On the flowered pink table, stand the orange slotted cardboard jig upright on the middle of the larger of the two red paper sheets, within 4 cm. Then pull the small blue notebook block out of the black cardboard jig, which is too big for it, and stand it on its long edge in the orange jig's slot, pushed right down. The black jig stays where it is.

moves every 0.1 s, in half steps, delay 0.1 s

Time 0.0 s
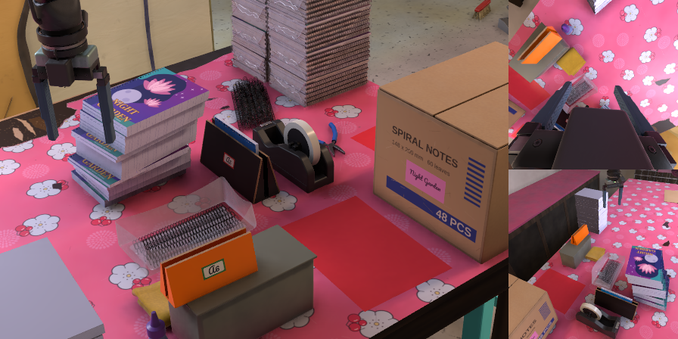C532 R430650512500600500401500516080e381592569

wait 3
Re500504498
R500498500e498508498
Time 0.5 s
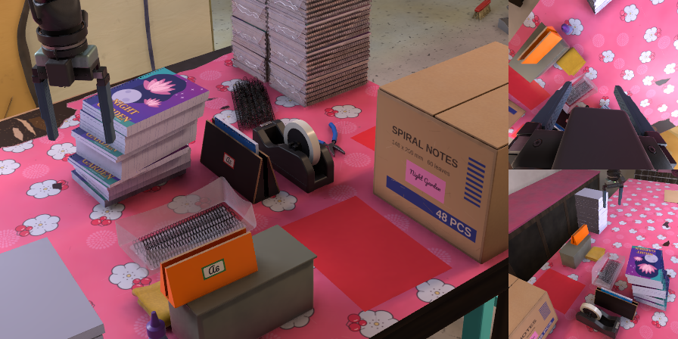C532 R430650512500600500401500516080e381592569

Re498510496
Re498512496
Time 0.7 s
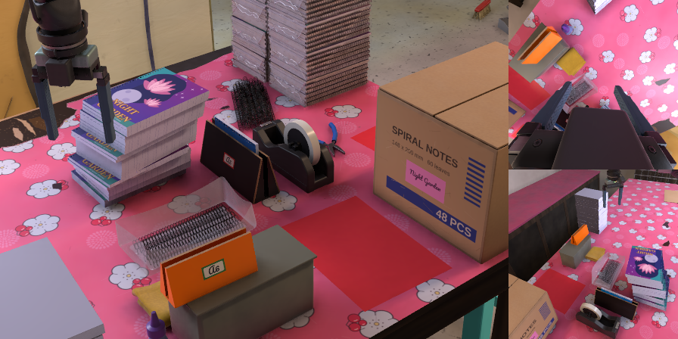C532 R430650512500600500401500516080e381593569

Re498514496
Re497514494
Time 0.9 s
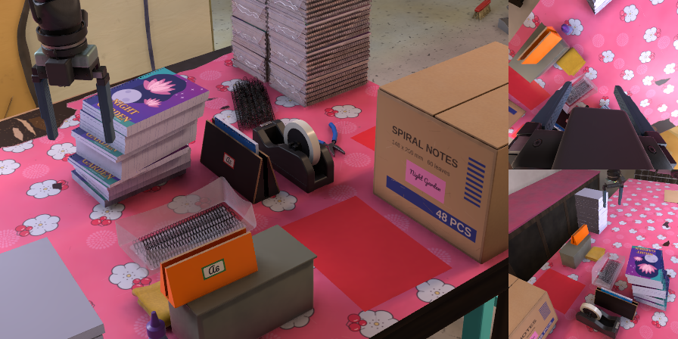C532 R430650512500600500401500516080e381594569

Re497516494
Re497518492
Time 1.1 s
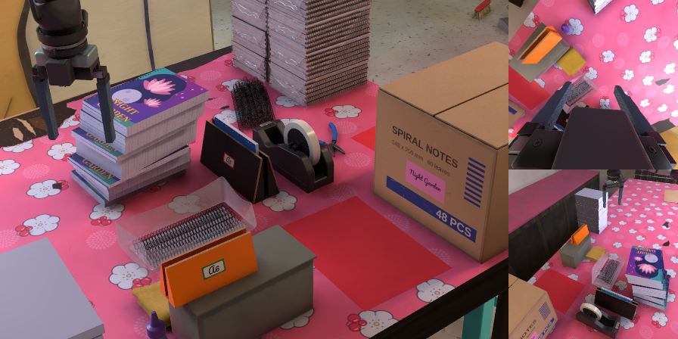C532 R430650512500600500401500516080e380596568

Re497520492
Re497522492
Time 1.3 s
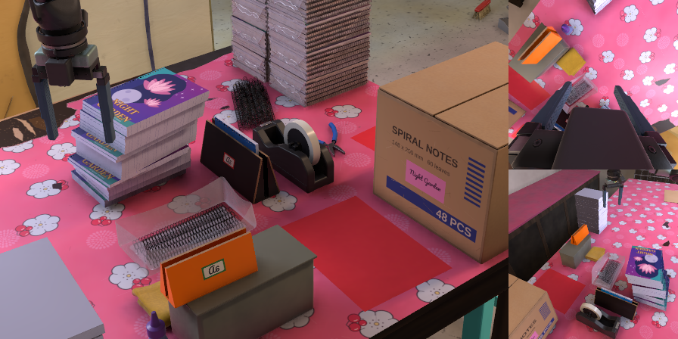C532 R430650512500600500401500516080e380598568

Re497522490
Re497524490
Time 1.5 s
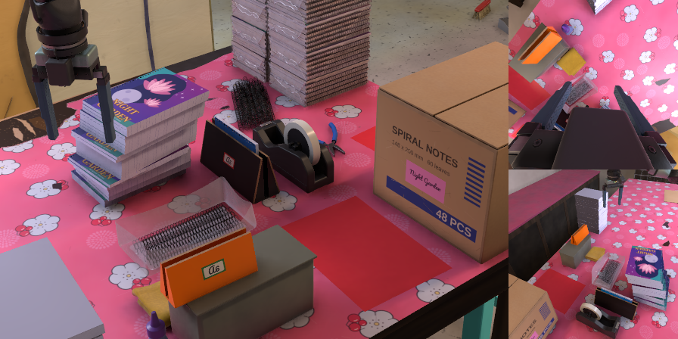C532 R430650512500600500401500516080e380600567

Re499524490
Re499522490
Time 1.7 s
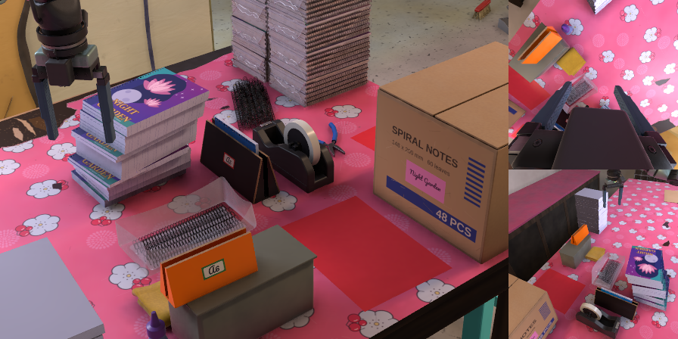C532 R429650512500600500401500516080e379603566

Re499522490
Re499522490
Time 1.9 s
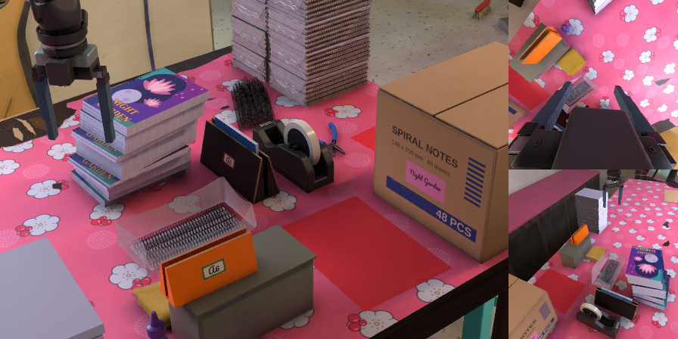C532 R430650512500600500401500516080e379605565

Re501522488
Re501522488
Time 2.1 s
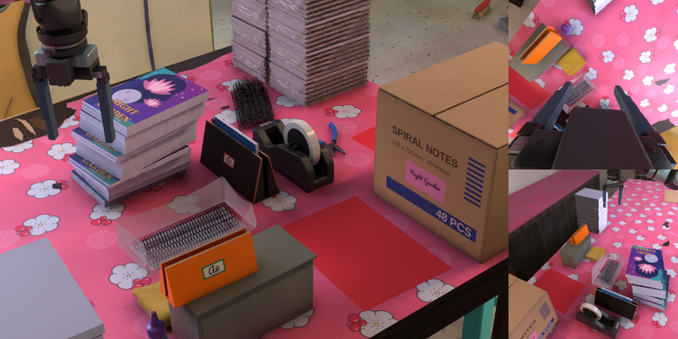C532 R430650512500600500401500516080e379608564

Re501522488
Re501522488
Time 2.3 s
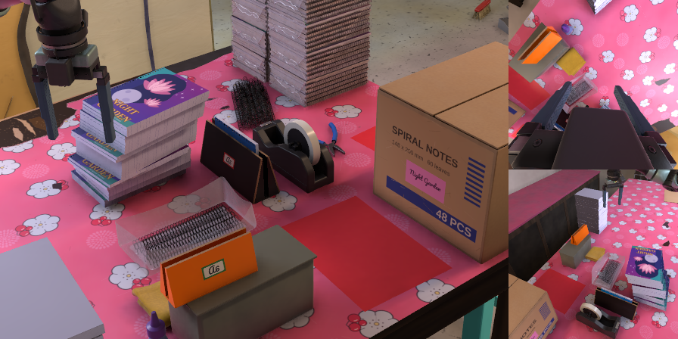C532 R430650512500600500401500516080e379610562

Re499518488
Re495510489
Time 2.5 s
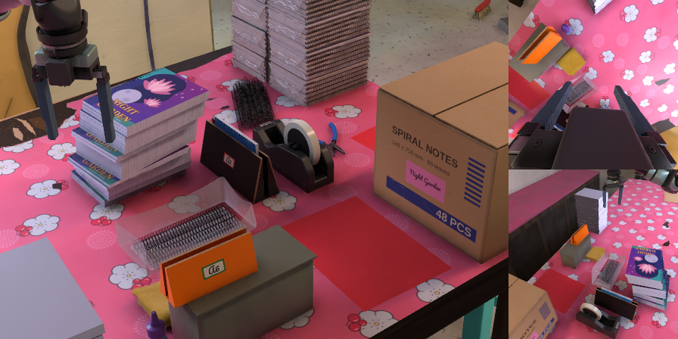C532 R430650512500600500401500516080e379613561

Re493506489
Re493504489
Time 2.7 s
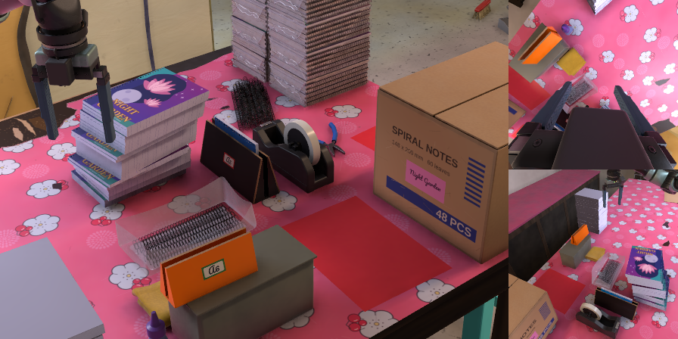C532 R430650512500600500401500516080e378614560

Re493504489
Re495506491
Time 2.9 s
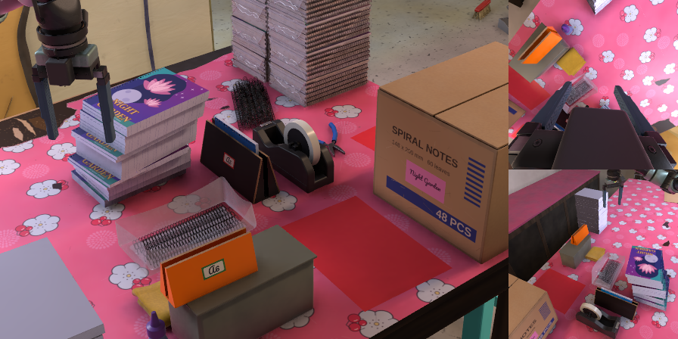C532 R430650512500600500401500516080e378615559

Re495504493
Re495502493
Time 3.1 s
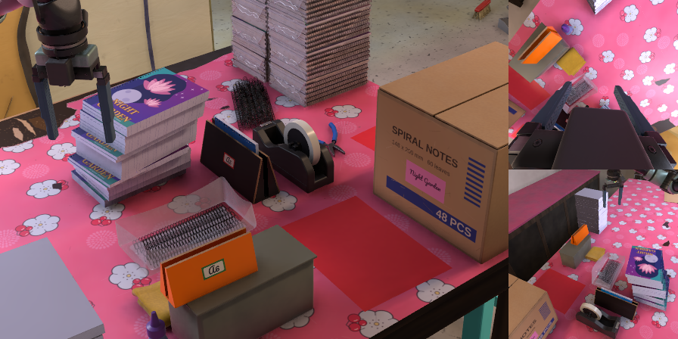C532 R430650512500600500401500516080e377615557

Re497506492
Re497508492
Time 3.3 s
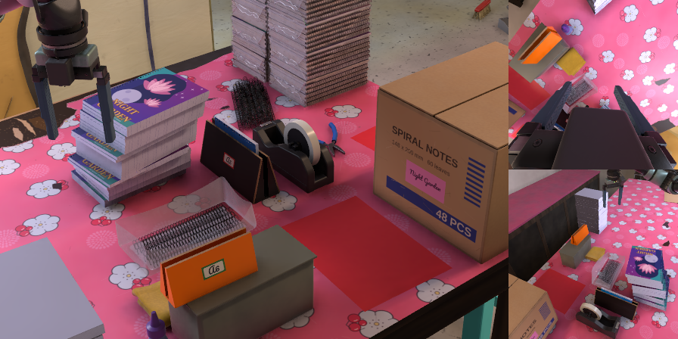C532 R430650512500600500401500516080e376616557

Re499506494
Re498504496
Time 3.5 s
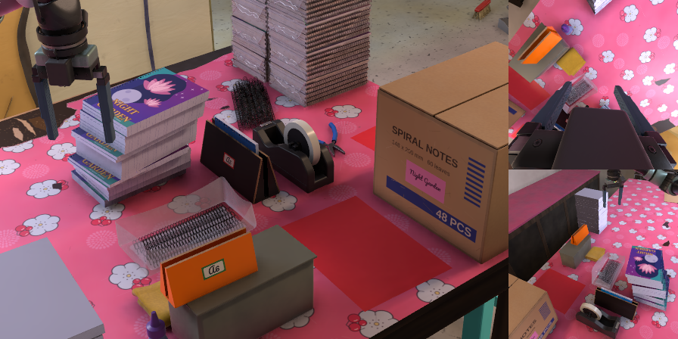C532 R430650512500600500401500516080e376616556

Re500504496
R500502500e498502498
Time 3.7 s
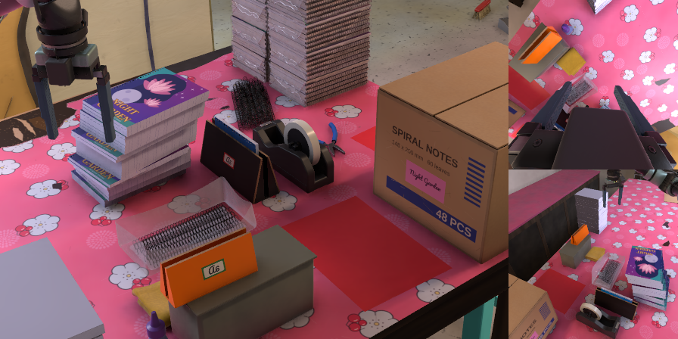C532 R430650512500600500401500516080e376617555

Re500502498
Re498504500
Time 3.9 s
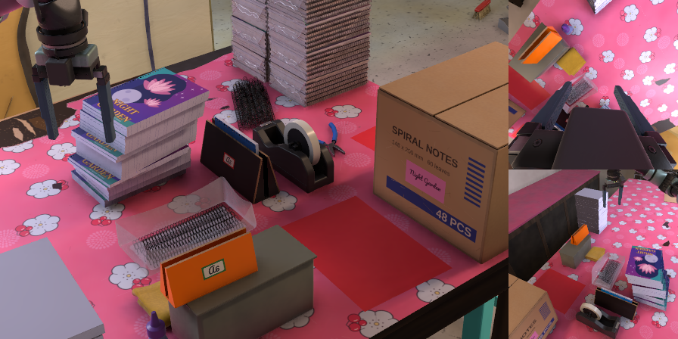C532 R430650512500600500401500516080e376617555

R500502500e502502498
hold
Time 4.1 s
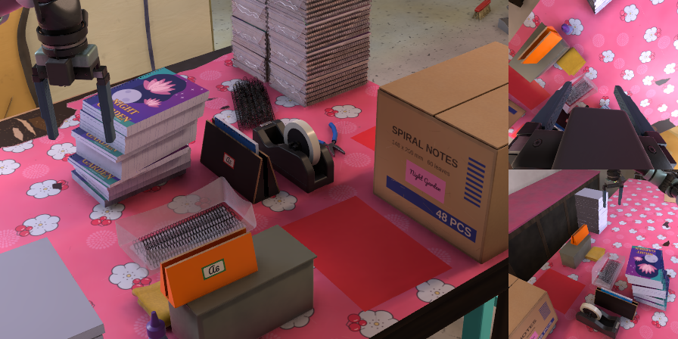C532 R430650512500600500401500516080e376617555

R500502500
Re500502500
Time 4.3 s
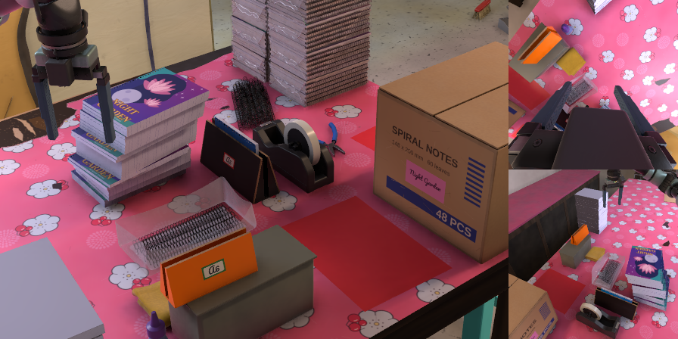C532 R430650512500600500401500516080e376617555

hold
Re500502500
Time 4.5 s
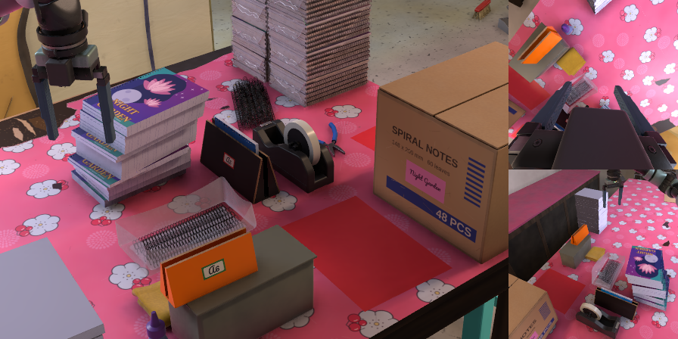C532 R430650512500600500401500516080e376618555

hold
hold
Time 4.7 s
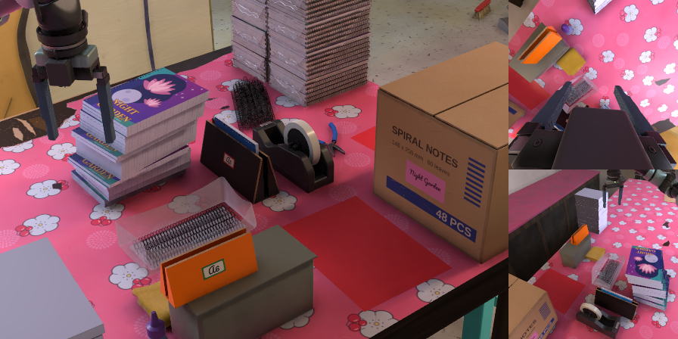C532 R430650512500600500401500516080e376618555

R525508489498508500476e511482493
R550518478498516500500
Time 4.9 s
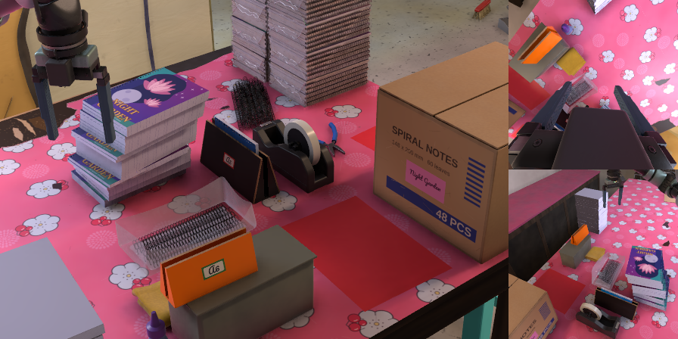C532 R430650512500600500401500517080e376618555

R569524470496526500500
R581528465494534501500
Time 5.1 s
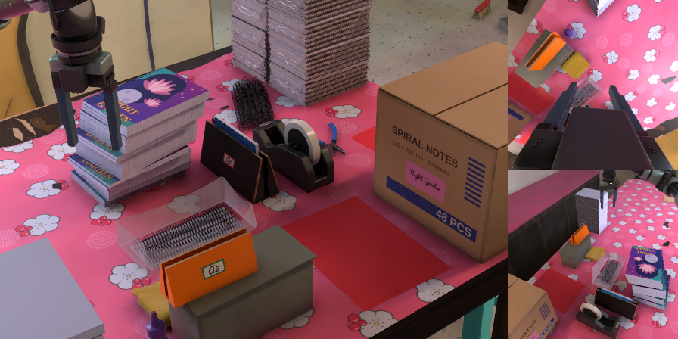C532 R437652509500600499403500524056e379616553

R586532462492540503500
R588532460492544503500
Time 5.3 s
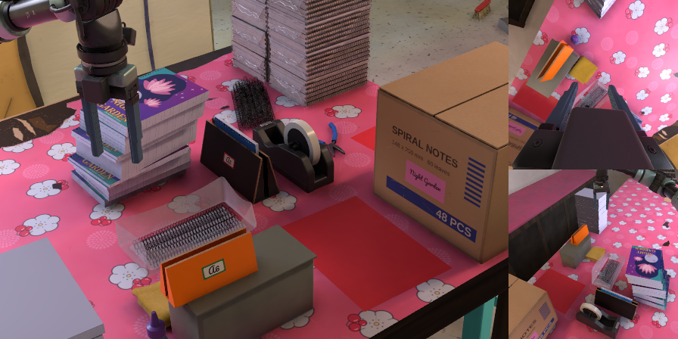C532 R446656505499600497407500538056e387616550

R590534460493546505500
R588538460491548505500
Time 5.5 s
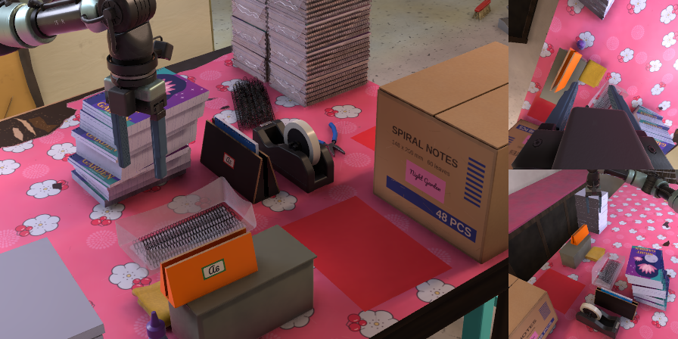C532 R456659500496600496415499553056e397616547

R581544465491544505500
R569550470492538503500
